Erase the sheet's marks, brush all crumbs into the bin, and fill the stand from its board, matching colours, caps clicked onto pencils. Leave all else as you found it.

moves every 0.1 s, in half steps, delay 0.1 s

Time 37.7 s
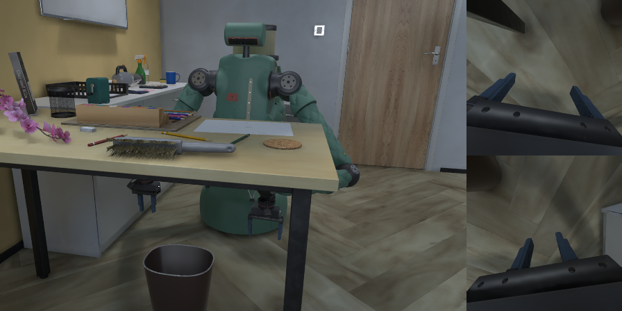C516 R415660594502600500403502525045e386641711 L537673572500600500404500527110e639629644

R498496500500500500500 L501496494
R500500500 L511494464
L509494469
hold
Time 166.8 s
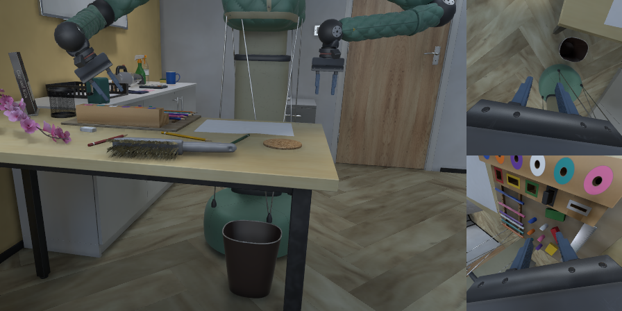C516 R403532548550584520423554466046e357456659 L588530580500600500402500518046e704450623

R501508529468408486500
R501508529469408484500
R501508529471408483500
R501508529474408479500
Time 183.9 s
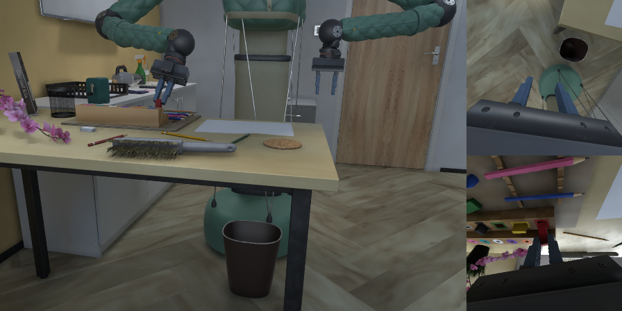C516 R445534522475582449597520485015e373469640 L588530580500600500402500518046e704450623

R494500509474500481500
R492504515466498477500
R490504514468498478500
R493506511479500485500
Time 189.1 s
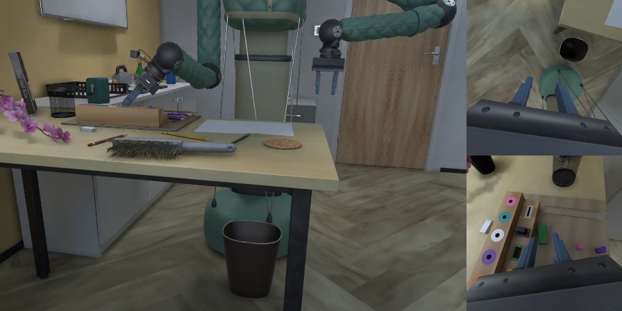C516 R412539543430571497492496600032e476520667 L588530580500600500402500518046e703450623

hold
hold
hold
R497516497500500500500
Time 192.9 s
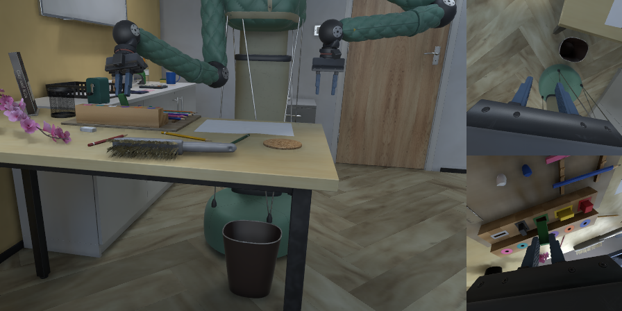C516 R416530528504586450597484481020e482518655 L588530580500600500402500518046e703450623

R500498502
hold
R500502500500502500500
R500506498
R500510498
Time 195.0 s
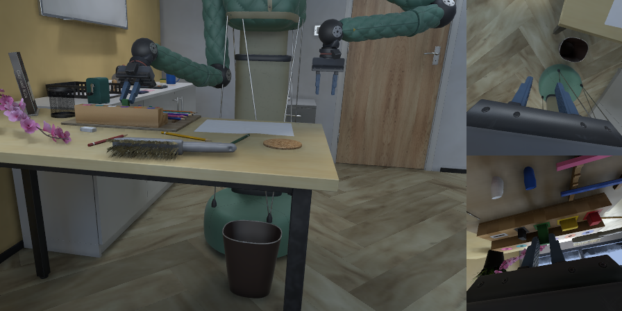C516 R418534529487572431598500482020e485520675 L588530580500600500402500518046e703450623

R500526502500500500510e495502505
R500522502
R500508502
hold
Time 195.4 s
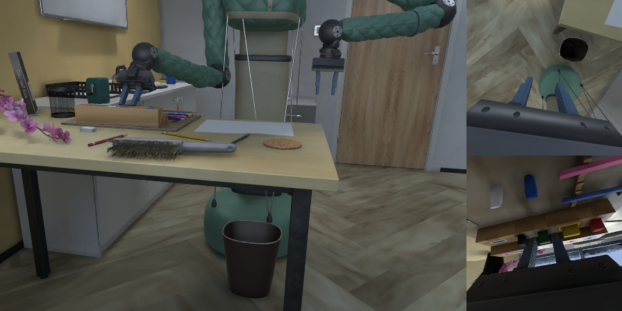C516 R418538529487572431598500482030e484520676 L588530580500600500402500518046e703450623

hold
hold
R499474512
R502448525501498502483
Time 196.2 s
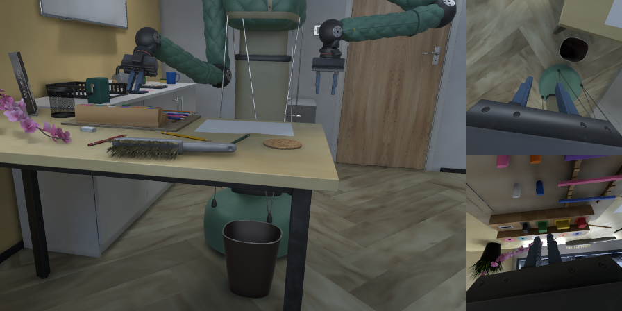C516 R422525542489579439599514500013e483520681 L588530580500600500402500518046e703450623

R519492568542442531500e383504540
R515512557542438529500e374498529
R512526544541436524500e375494515
R512534536540434522500e375488505
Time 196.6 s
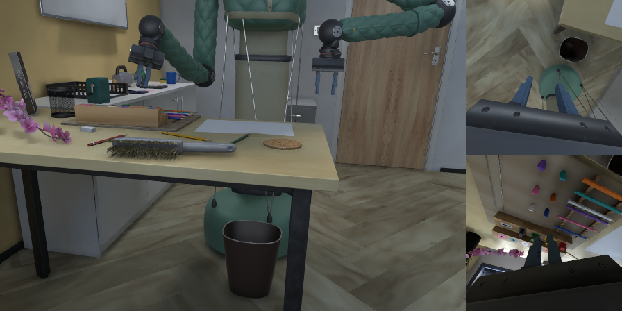C516 R425526553492591460584527546013e459520689 L588530580500600500402500518046e703450623

R509540529537434515500e382484496
R509542529538430511500e385478489
R508544529537430507500e394476481
R508544529536432505500e396472477
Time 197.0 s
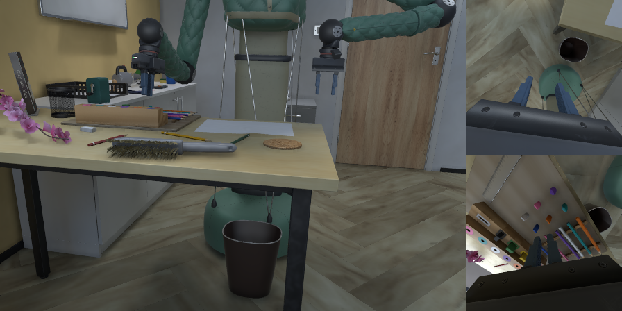C516 R428533558496598480555518581013e442518689 L588530580500600500402500518046e703450623

R507538524531442501500e401470474
R504528517523454497500e424474475
R501516513515472497500
hold
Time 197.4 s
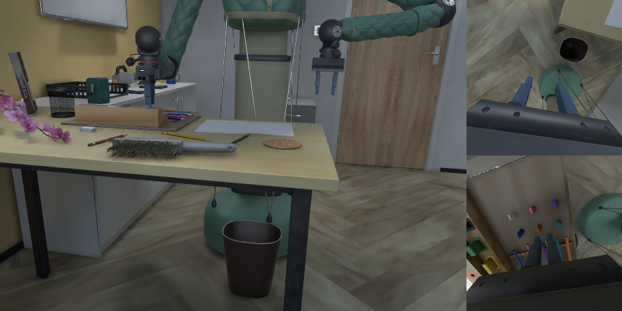C516 R429541562500600500519500598013e421511686 L588530580500600500402500518046e703450623

hold
hold
R502520499
R503540497
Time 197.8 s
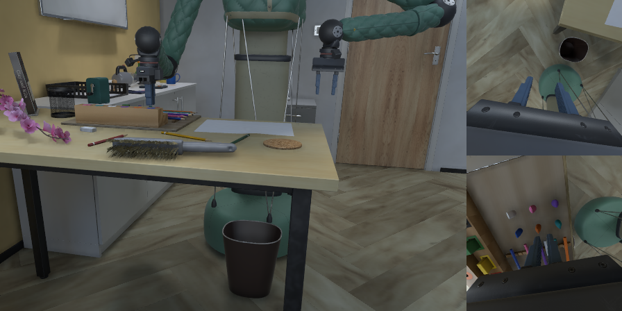C516 R429542562500600500519500598013e421511685 L588530580500600500402500518046e703450623

R502544499
R500532500499500498500
R506514501496500485500
R508502500492500471500
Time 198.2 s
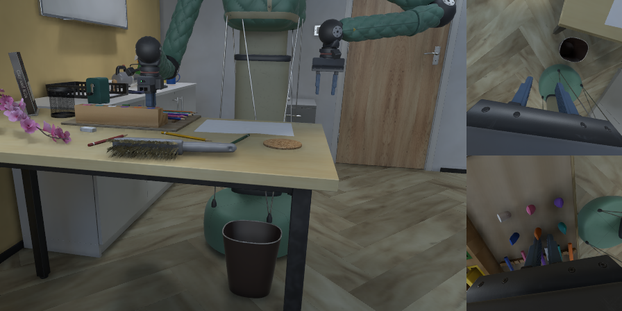C516 R430549562501600500519500598013e422512686 L588530580500600500402500518046e703450623

R511494498492500463500
R511494498493500461500
R510494500493500459500e520506501
R510496500493500461500e518506500
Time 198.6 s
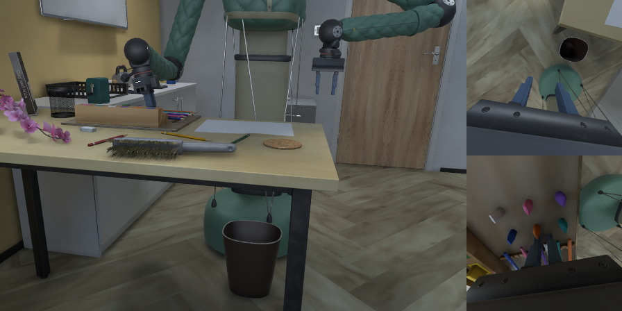C516 R433549561530595495518500598013e428514689 L588530580500600500402500518046e703450623

R508496500493500461500
R511496498493500461500
R510494500493500461500
R508494500492500465500
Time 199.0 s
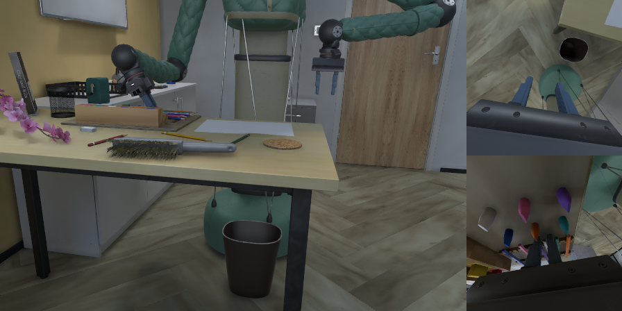C516 R435548561551585491519500598013e431515689 L588530580500600500402500518046e703450623

R504496501495500476500
hold
hold
R498498501500500500487
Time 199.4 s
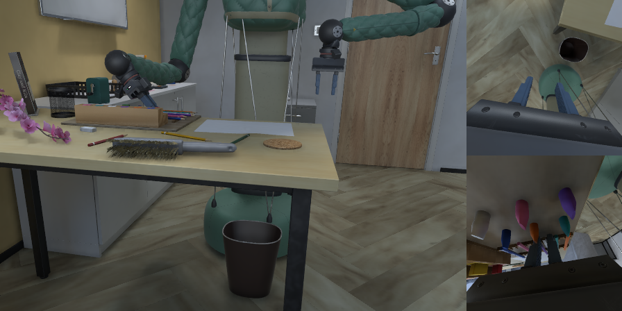C516 R435548561563577488518500598013e435516688 L588530580500600500402500518046e703450623

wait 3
R500498502
hold
hold
R500472502498500501500
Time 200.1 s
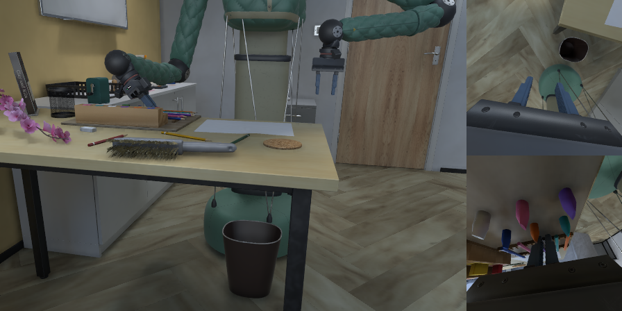C516 R435548561563577488518500598006e435516688 L588530580500600500402500518046e703450623

R496444499495498505500e463488501
R488422489484494517500e430478508
R480414479471488528500e428476507
R476412472462482538500
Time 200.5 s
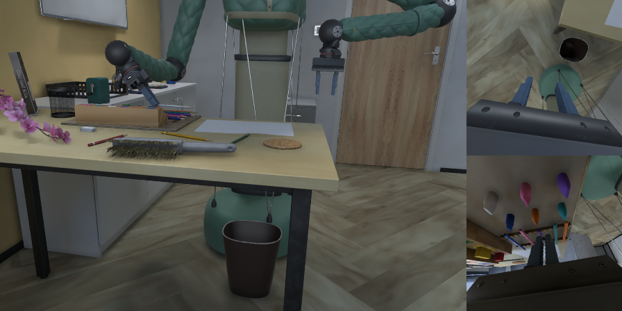C516 R434537559556581484515509598006e424512690 L588530580500600500402500518046e703450623

R475414467461480544500
R474420465462478546500
R474424463464478549500
R472430462467478552500
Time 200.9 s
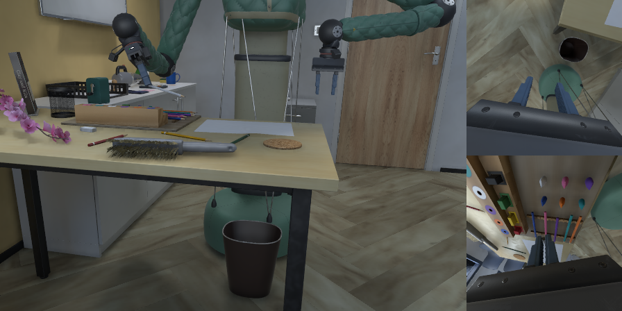C516 R430522553536588470497534594006e416509690 L588530580500600500402500518046e703450623

R470436462471478553500
R469442458474476556500e448472469
R470452456478478556500e465480465
R468462453482478559500e464480461
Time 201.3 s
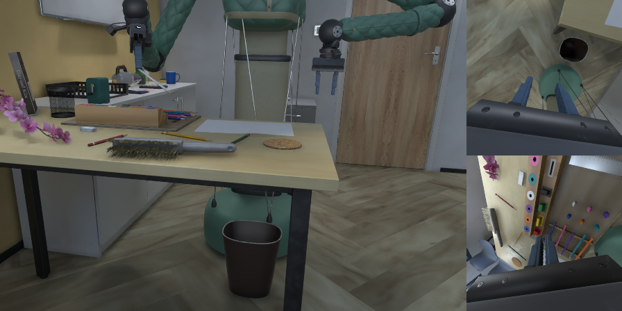C516 R423508543505588453463545581006e402502685 L588530580500600500402500518046e703450623

R470468454485480560500
R469472451489480561500
R469476449491482562500
R468482447495484563500
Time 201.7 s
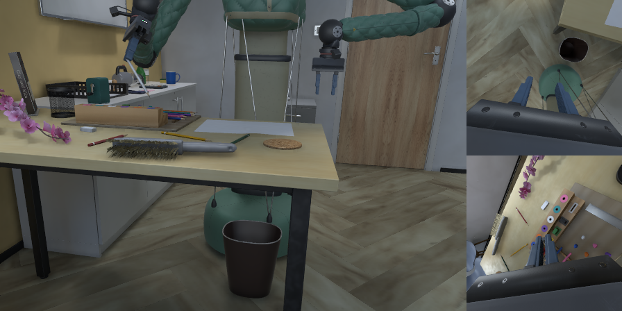C516 R417501533475579444435529570006e393497676 L588530580500600500402500518046e704450623

R468486447498486559500
R469496451499490545500
R471508460499494529500e486484464
R480508479501498515500
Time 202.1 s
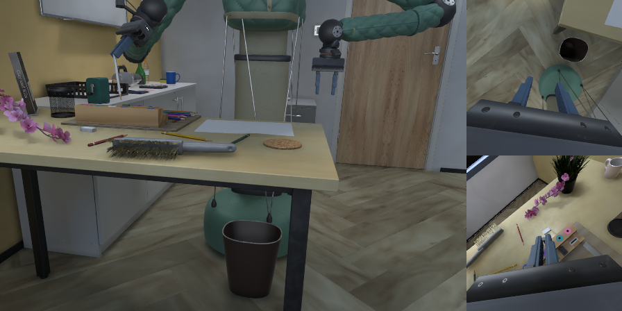C516 R410500522453565440423503564006e389492668 L588530580500600500402500518046e704450623

R489500493
hold
hold
R504504501498500500500
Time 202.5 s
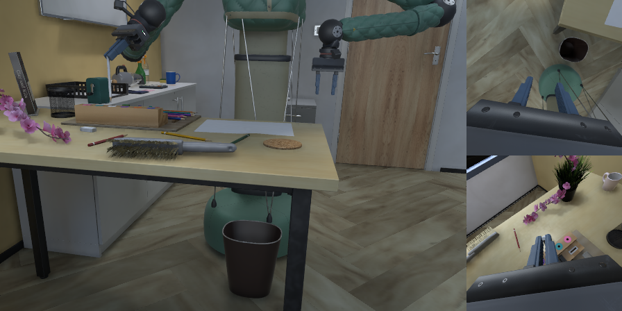C516 R409501520451563440423500563006e388492667 L588530580500600500402500518046e704450623

R506512499496500499500
R506518499
R500522502
R499528504498500500500
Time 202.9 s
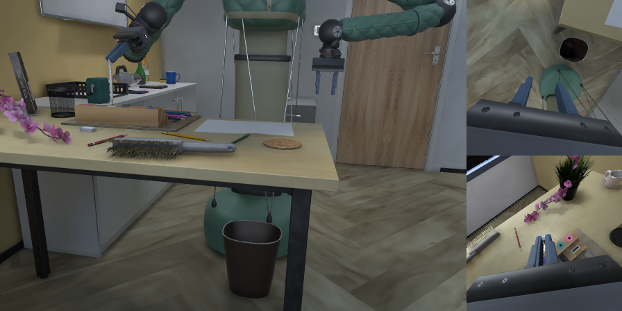C516 R410503519451563439423501563006e389493667 L588530580500600500402500518046e704450623

R499534506
R501538506496500501500
R501536506493500502500
R501530506494500501500
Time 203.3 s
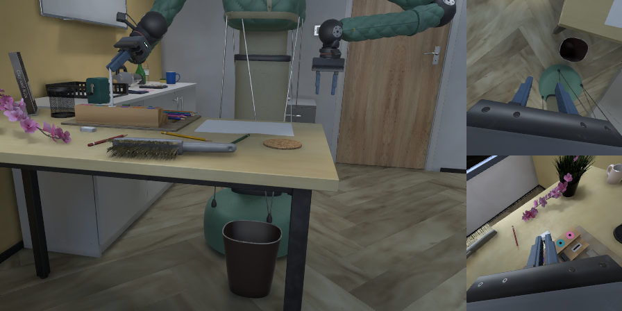C516 R410512520451561438423502563006e392495671 L588530580500600500402500518046e704450623

R499520504494498501512
R499510504e498498500
hold
hold
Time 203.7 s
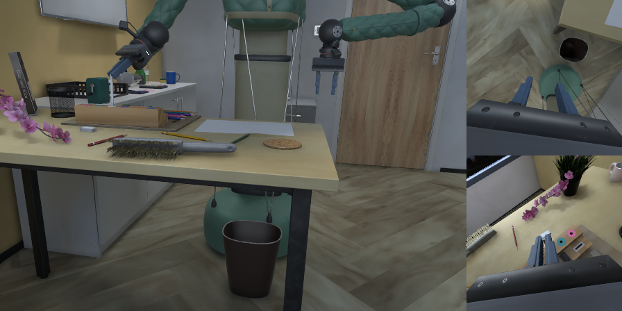C516 R410515520451558435422503563014e392495673 L588530580500600500402500518046e703450623

hold
hold
hold
hold
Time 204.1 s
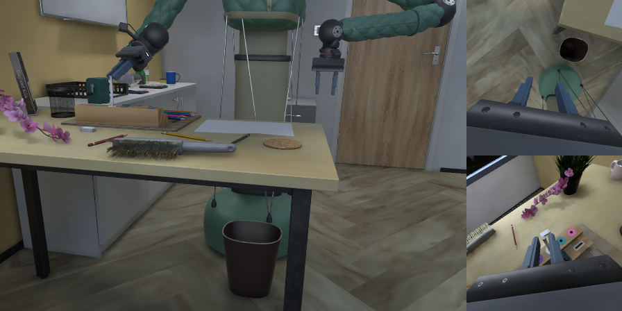C516 R410516520451559436422503563018e392495673 L588530580500600500402500518046e704450623

R515490524500502498500
R531488542500502492497
R544500550501506471500
R543518543502512449500e528520527
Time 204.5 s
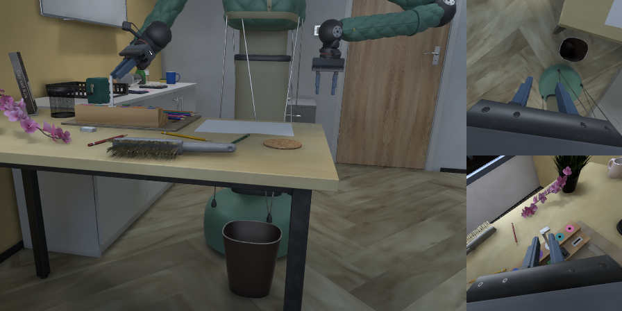C516 R414514526453561436423507563017e394497678 L588530580500600500402500518046e704450623

R541532537507516438500
R534536529509516436500
R533538524511518437500
R533538524515522438500
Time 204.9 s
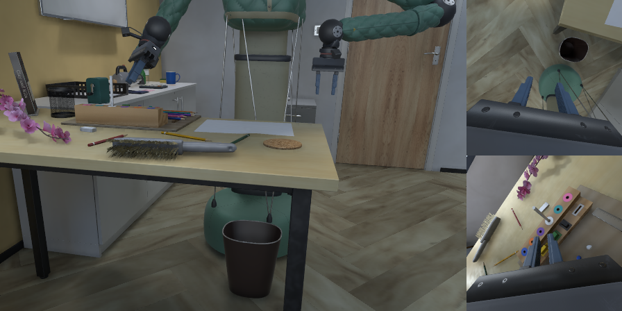C516 R422521532476579443439534572015e402502683 L588530580500600500402500518046e703450623

R533536526519524439500e548528497
R533534526522524442500
R532534528526526444500
R532534528529526447500
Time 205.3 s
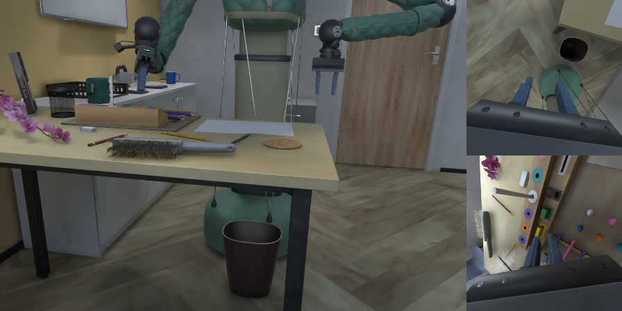C516 R429529537504590457469543585015e412508683 L588530580500600500402500518046e704450623

R534532529531526448500
R532530528535526451500
R532530528538526452500
R530528528539524456500
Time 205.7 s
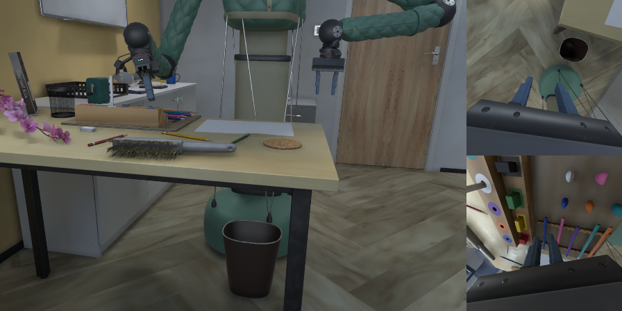C516 R436535542528592472497530595015e421512681 L588530580500600500402500518046e703450623

R527524525536520463500
R520516519529516474500
R510508511518508486500
R503502505
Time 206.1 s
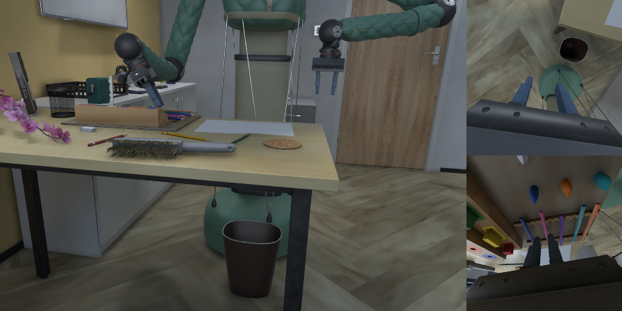C516 R442540547550586490518501598015e431515675 L588530580500600500402500518046e703450623

hold
R499498504500500500500
R499500504
R501516502500502500500
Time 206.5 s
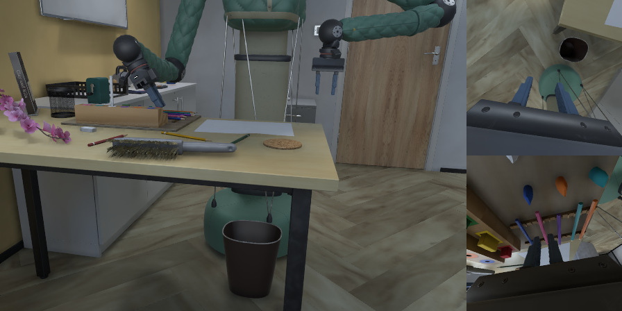C516 R442541547551585491517500598015e431515675 L588530580500600500402500518046e703450623

R504532499
R504538501
R500530500
R498516501
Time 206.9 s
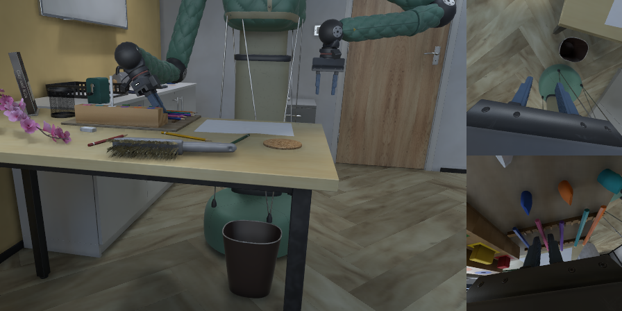C516 R443548547551585491518500598015e433515676 L588530580500600500402500518046e703450623

hold
hold
R500498502500500500485
hold
hold
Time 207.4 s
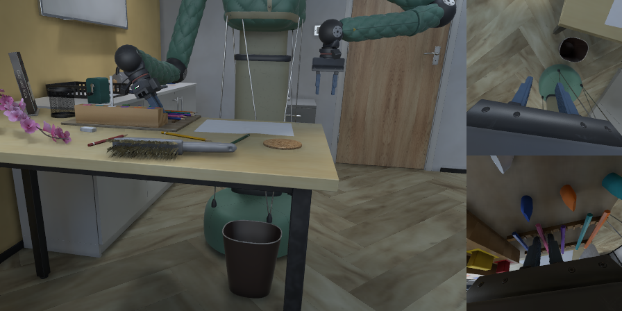C516 R443549547551585491518500598007e433515676 L588530580500600500402500518046e703450623

hold
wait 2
R498470501498500500500
R491444502495498503500
R473428500482492516500
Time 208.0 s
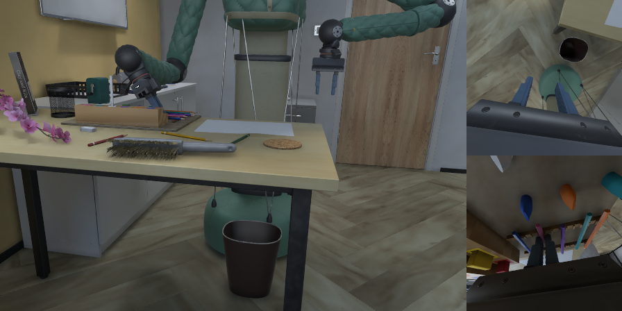C516 R443547547551585491518500598006e433515676 L588530580500600500402500518046e703450623

R455430499466484531500
R445436499460478540500
R443444499459476542500
R439448496462474546500
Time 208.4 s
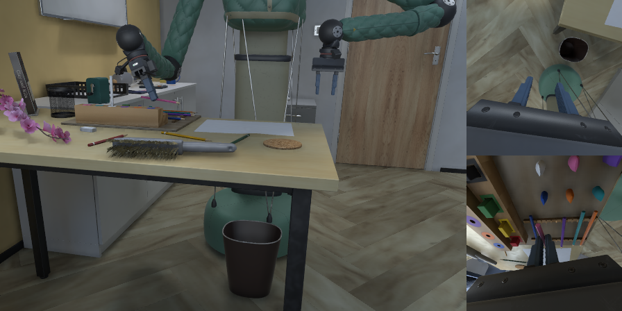C516 R434532546533591475504525597006e420511683 L588530580500600500402500518046e703450623

R440452492464474549500e427466532
R441456488469476550500
R436456485471476553500
R435458478472478555500
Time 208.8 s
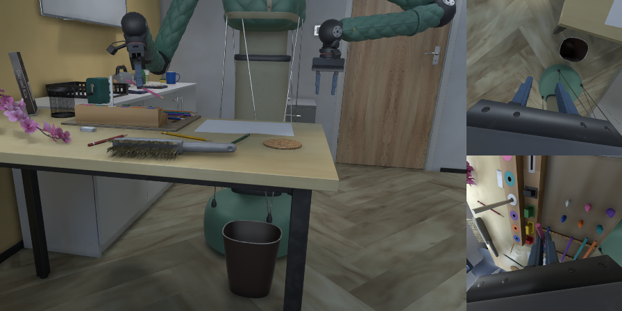C516 R422523544507590457474543586006e406504690 L588530580500600500402500518046e703450623

R436462474476478556500
R435466470480480559500
R434470466484480560500
R433472461485482560500
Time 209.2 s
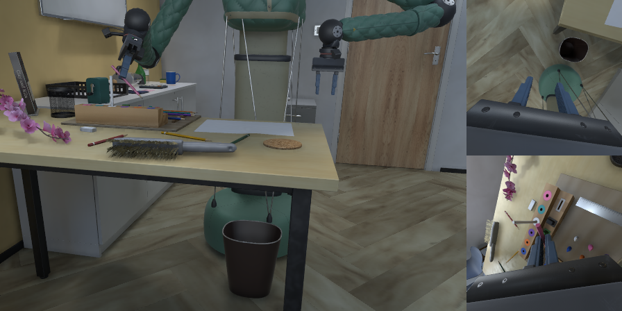C516 R409515538480580443445539574006e395497690 L588530580500600500402500518046e703450623

R432474457489484561500e457470473
R434476457493488562500e463474466
R435476455495490563500e468478463
R446494460497494545500
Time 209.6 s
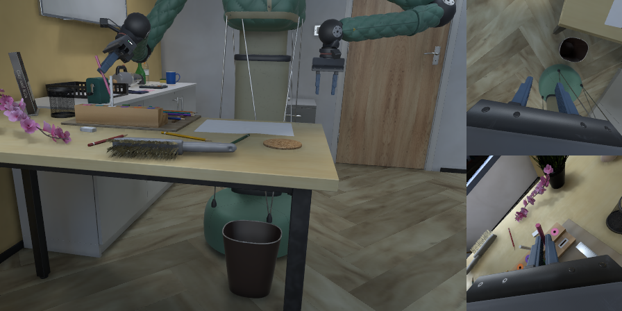C516 R395511529455561435425513565006e387492685 L588530580500600500402500518046e703450623

R455506464497496528500
R474508479499498514500
R491502494
hold
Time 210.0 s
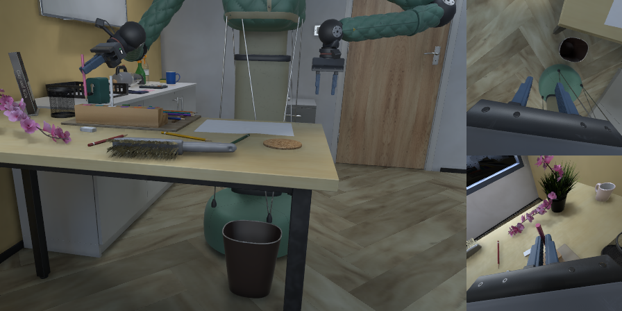C516 R387511523446551433422500563006e386491682 L588530580500600500402500518046e704450623

hold
R504502501499500498500
R507510498
R505518497
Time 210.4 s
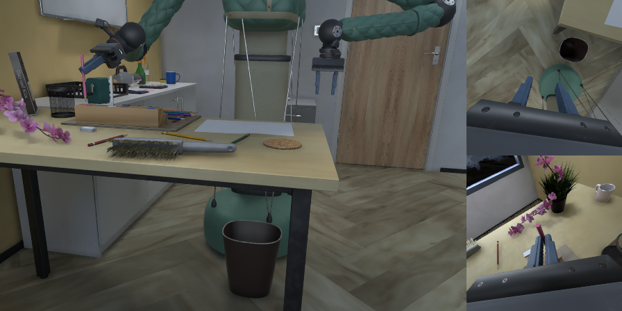C516 R388512523446551433422500563006e386491682 L588530580500600500402500518046e704450623

R502522500
R499528504498500500500
R499534504
R499536504496500501500e514510503
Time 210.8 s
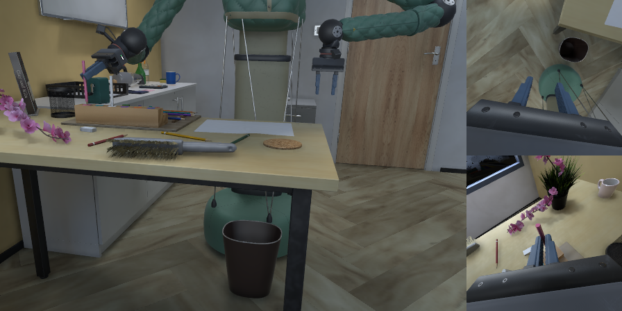C516 R388517522447551433422501563006e388493682 L588530580500600500402500518046e704450623

R501536504494500501500e515510506
R501532504494500501500
R501522504496500501512
hold
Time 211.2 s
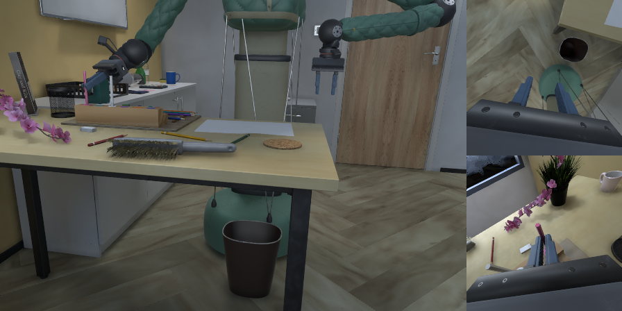C516 R388525523446548431422503563006e392496684 L588530580500600500402500518046e703450623

R500502502498500500500
hold
R500498502
hold
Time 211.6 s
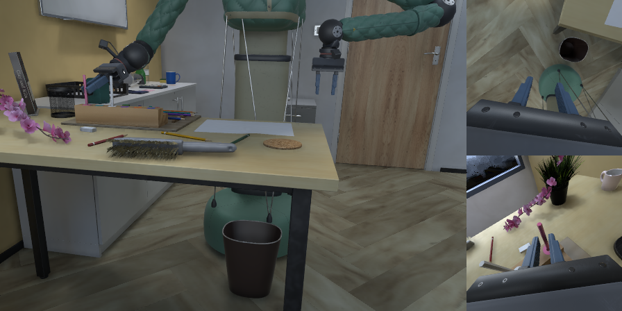C516 R388526523446548430422503562018e392496685 L588530580500600500402500518046e703450623

hold
hold
R513488522500500498500
R527482543500500492497
R529486560500502473500e489490545
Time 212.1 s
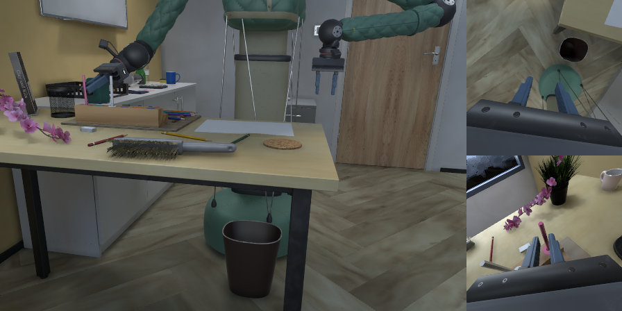C516 R390525525447548430422504562018e392496688 L588530580500600500402500518046e703450623

R520494562503506453500e479482544
R510500560506508442500
R506504553509510438500
R505508548511512439500
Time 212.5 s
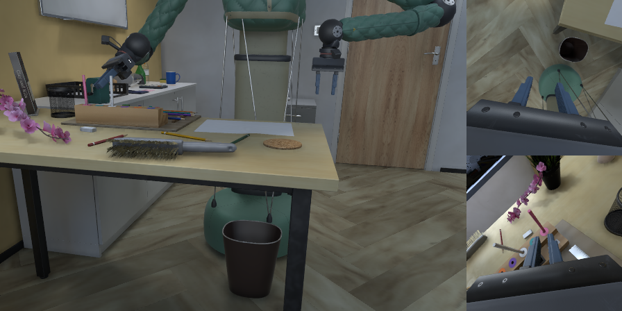C516 R394524537462565434430527566015e388492698 L588530581500600500402500518046e703450623

R511508548513514437500e483484521
R519510548516516440500e490490514
R530512546520518443500e500498508
R541516545522520444500
